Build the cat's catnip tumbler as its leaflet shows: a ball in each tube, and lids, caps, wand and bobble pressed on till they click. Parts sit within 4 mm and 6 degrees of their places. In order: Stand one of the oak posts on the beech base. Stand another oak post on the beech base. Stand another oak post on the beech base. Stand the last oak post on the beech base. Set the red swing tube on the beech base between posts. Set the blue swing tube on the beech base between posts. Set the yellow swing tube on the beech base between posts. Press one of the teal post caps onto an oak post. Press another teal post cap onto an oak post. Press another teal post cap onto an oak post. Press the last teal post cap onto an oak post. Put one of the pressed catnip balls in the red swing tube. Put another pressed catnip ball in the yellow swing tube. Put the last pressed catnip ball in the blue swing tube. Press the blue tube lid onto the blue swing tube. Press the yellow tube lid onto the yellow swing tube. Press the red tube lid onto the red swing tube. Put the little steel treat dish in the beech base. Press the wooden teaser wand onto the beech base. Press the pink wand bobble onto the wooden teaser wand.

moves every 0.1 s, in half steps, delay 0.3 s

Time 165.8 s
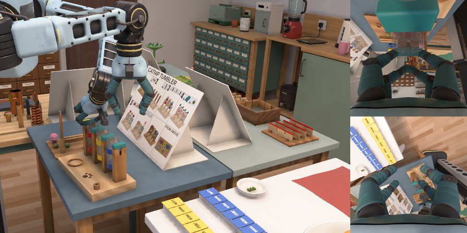C521 R473581476500600501401501488045t518469631i519530631m481531631r481470631e416534426 L427623562459572556419500441033t518524629i519475631m481494625r481504625e436548598

hold
hold
L496504505
L496498505
L497494502
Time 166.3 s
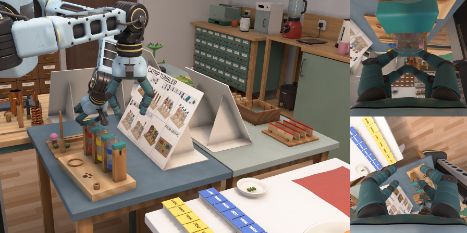C521 R474581476500600501401500488045t518469631i519530631m481531631r481470631e416534426 L427623562460572556419500441033t518523629i519475631m481494625r481504625e436548598

L497490502
L497490502
hold
hold
hold
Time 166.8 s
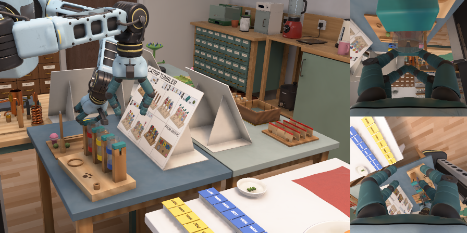C521 R474581476500600501401500488045t518469631i519530631m481531631r481470631e416534426 L427622562459572556419500441033t518524629i519475631m481494625r481504625e436548599

hold
hold
hold
hold
L497504502
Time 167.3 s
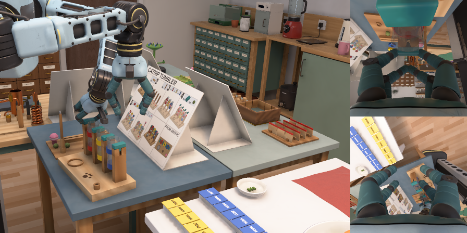C521 R474581476500600501401500488045t518469631i519530631m481531631r481470631e416534426 L427621562459572556419500441033t519524629i519475631m481494625r481504625e436547599

L497508502t500475490i500539480m500521486r500480486
L498508501t500491498i500515496m500508496r500493496
L498504501t500501500i500499500m500499500r500501500
Lt500503500i500497500m500497500r500503500
Lt500505500i500495500m500495500r500504500
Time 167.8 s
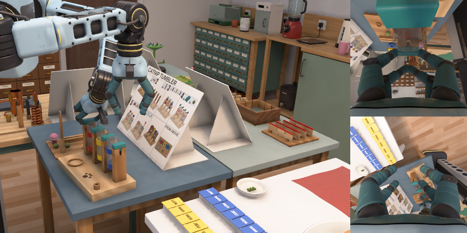C521 R474581476500600501401500488045t518469631i519530631m481531631r481470631e416534426 L426622562459572556419500441033t519524629i519475631m481494625r481504625e436548599

Lt500510501i500492500m500482503r500519504
Lt500510501m500480504r500522505
Lt500504501i500498500m500482504r500520505
Lt500499501m500488503r500513503
hold
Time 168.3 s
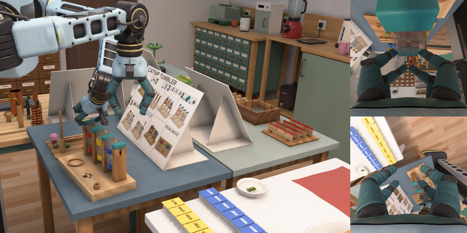C521 R474581476500600501401500488045t518469631i519530631m481531631r481470631e416534426 L427622562459572556419500441044t518530630i519469631m481488626r481510626e436548598

L497494502t500498500m500496501r500504501
L498472504
L500448510500498500500
L500442532500494500500e506454537
L502452562500492500500t500495500i500506500m500505500r500495500e506440554
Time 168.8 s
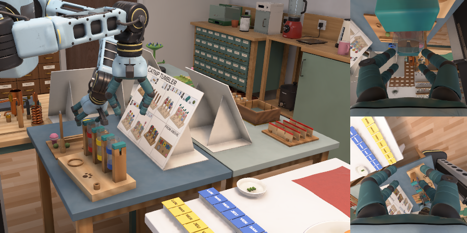C521 R474581476500600501401500488045t518469631i519530631m481531631r481470631e416534426 L427622562459572556419500441050t518533631i519467631m481469631r481531631e436548598

L504484593500486500500i500505500e500452576
L505518611500482500500t500495500i500505500m500505500r500494500
L507550617500480500500t500495500i500505500m500505500r500494500
L506574613500480500500t500495500i500505500m500505500
L504592600501480502500i500505499m500506499r500494499
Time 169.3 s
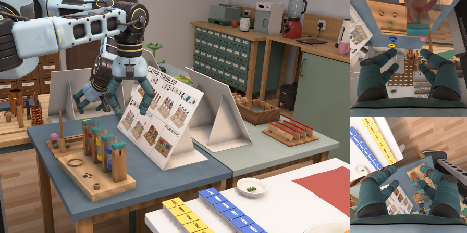C521 R474581476500600501401500488045t518469631i519530631m481531631r481470631e416535426 L427614570458573554421500438043t518529631i519470631m481471631r481529631e437539607

L501604585501480502500t500489497i500518495m500518495r500481494
L500608563502482499500t500499500i500502500m500501500r500500499
L501602546502486499500r500504501
L500584527500490497500e486564505
L499564516499494498500t500503501e488552501
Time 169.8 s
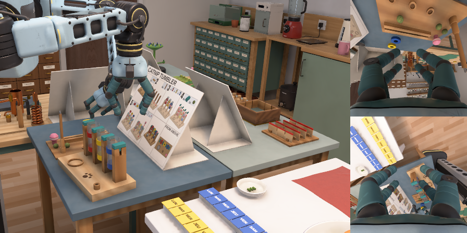C521 R474581476500600501401500488045t518469631i519530631m481531631r481470631e416534426 L429629592449572547432499427027t518521631i519478630m481480630r481520630e434544623

L497538507e491534501
Lt500501500
hold
hold
hold
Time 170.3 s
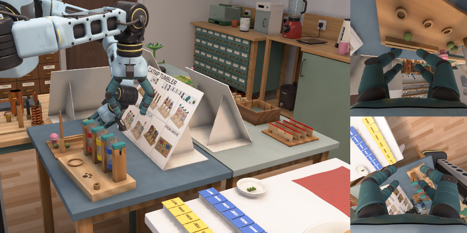C521 R474581476500600501401500488045t518469631i519530631m481531631r481470631e416534426 L429645598445571544437500422029t518523631i519478631m481478631r481523631e432555624

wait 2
L496522505
L494542509
L492550510e488542494
L494544509t500494500i500506500m500506500r500493500e486542498
L495528506t500497500i500502500m500502500r500497500e488532501
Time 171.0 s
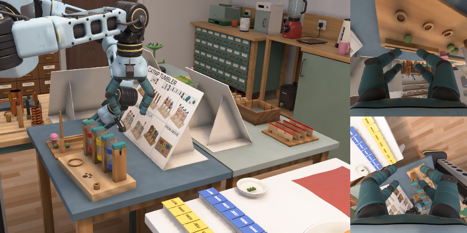C521 R474581476500600501401500488045t518469631i519530631m481531631r481470631e416534426 L429647598446572543437500422030t518523631i519478631m481478631r481523631e431556624

L495514503t500495499i500507498m500508498r500492498
Lt500495500i500505500m500505500r500494500
hold
Li500503501m500503501r500496501
Lt500499500i500501500m500501500r500499500
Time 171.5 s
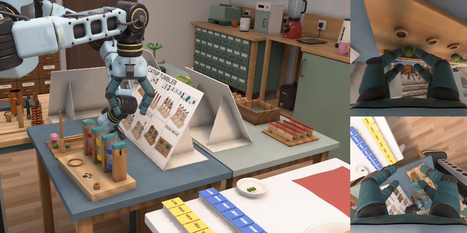C521 R474581476500600501401500488045t518469631i519530631m481531631r481470631e416534426 L428655599445572543437500422022t518519631i519481631m481481631r481519631e429563624

Lt500496498i500507497m500505498r500494497
Lt500492497i500513495m500510496r500489495
Lt500491496i500515493m500512494r500488494
Lt500493497i500512495m500507497r500493497
Lt500495498i500508497m500501500r500500501
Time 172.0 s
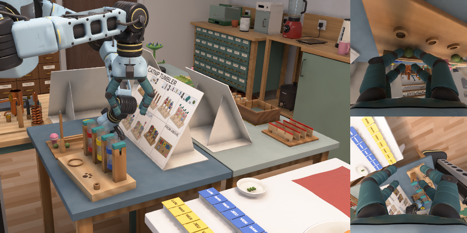C521 R474581476500600501401500488045t518469631i519530631m481531631r481470631e416534426 L428655599446572543437500422017t518517631i519483631m481486631r481514631e429563624

L498494501502498499500t500496499i500506498m500498501r500502501
L498468501500494497500r500502501
L499436498500490493500
L499402488496480488500
L498380477496470483500t500494499i500508498m500501500r500499500
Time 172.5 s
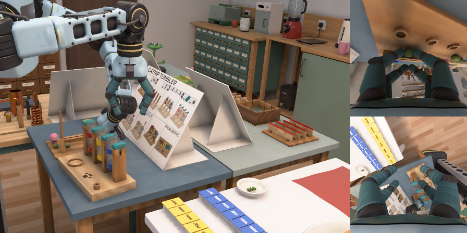C521 R474581476500600501401500488045t518469631i519530631m481531631r481470631e416534426 L428654599446572543438500422016t518516631i519484631m481492629r481507628e429563624

L498370460496462483500t500493498i500510497m500503499r500497499
L500372441495456482500t500492497i500511496m500504498r500496498
L501384421496450483500t500492497i500513495m500505498r500495498
L502396406494448485500t500491496i500515494m500506497r500494497
L502414391494446487500t500491497i500516494m500506497r500494497e511464485
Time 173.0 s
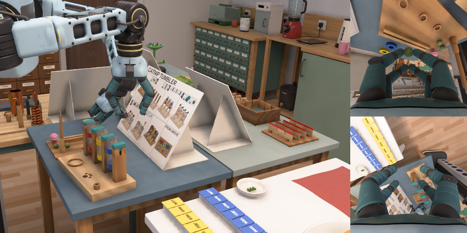C521 R474581476500600501401500488045t518469631i519530631m481531631r481470631e416534426 L428633594447579532453504412016t518516631i519484631m481492628r481507628e429551634

L502432381493446490500e517476469
L502452371493450493500
L502472371492454496500
L502496384492462496500
L502516408493470497500
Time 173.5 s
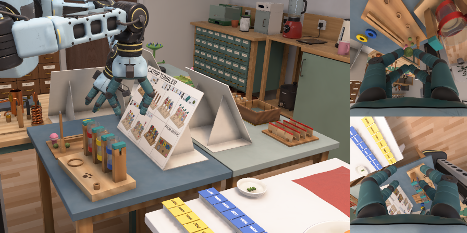C521 R474581476500600501401500488045t518469631i519530631m481531631r481470631e416534426 L429615572449585510488504401015t518515631i519484631m481493628r481506628e430542635

L499530442
L498536472497490500500
L499528491
Lt500492498i500513495m500504499r500497499
Lt500495499i500509497m500499501r500501501
